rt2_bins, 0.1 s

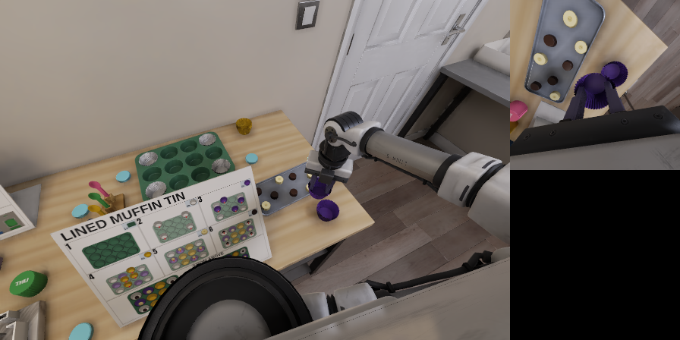R 532 -306 129, -1 -1 -100, -58 -82 1, 34. Base. Head -16 52. Camera 242 -21 669, 59 -17 -79, -28 -96 0

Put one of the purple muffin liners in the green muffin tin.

0 140 140 135 128 128 128 172 128 128 128 128 128
